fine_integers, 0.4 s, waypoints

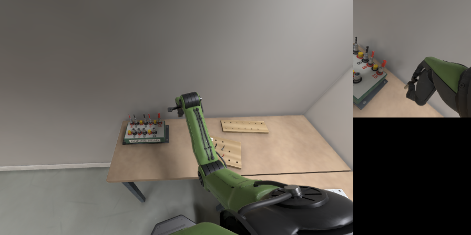R 622 -194 199, 8 -1 -100, 99 -11 8, 2, tips 18 34 106, 19 58 108, 6 45 63, -10 44 55. Base. Head -17 49. Camera 125 -23 755, 63 -20 -75, -30 -96 0
62218,-19381,19917,22936,20564,799,235,1810,3383,10593,1875,5759,10785,626,4475,6254,-1012,4363,5526,0,0,0,-3002,8499

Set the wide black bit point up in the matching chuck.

62209,-19383,19905,22952,20520,781,45,1855,3647,10399,1951,5279,10552,628,4484,6256,-1011,4371,5528,-208,-2,226,-2972,8503
